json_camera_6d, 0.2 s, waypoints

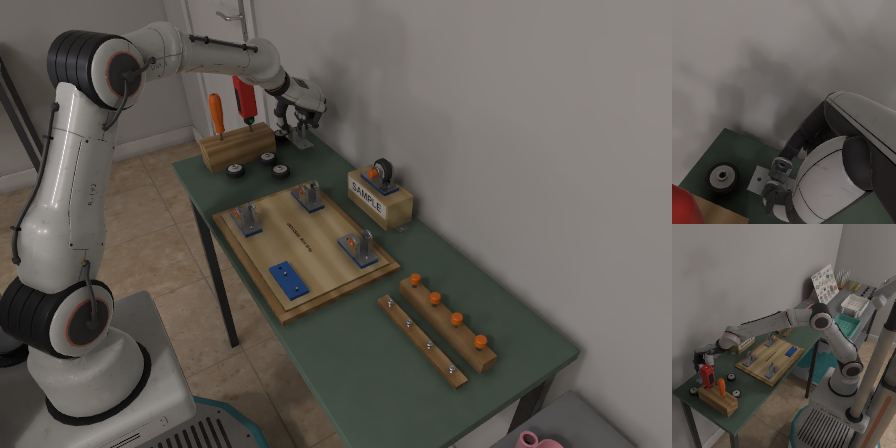R -108 -270 1289, -15 56 81, 85 -34 39, 21, tips 21 35 176, 22 94 178, 10 61 92, -14 58 82, -30 58 74. Base. Camera 665, -3 -78 -62
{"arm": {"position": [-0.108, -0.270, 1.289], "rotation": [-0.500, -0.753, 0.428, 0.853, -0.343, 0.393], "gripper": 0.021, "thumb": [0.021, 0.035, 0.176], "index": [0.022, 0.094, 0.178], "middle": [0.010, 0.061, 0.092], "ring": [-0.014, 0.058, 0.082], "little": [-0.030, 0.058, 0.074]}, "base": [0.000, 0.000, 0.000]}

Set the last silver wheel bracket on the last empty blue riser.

{"arm": {"position": [-0.108, -0.270, 1.286], "rotation": [-0.493, -0.754, 0.434, 0.858, -0.338, 0.386], "gripper": 0.006, "thumb": [0.023, 0.060, 0.170], "index": [0.025, 0.072, 0.171], "middle": [0.010, 0.064, 0.089], "ring": [-0.014, 0.060, 0.080], "little": [-0.030, 0.059, 0.072]}, "base": [0.000, 0.000, 0.000]}
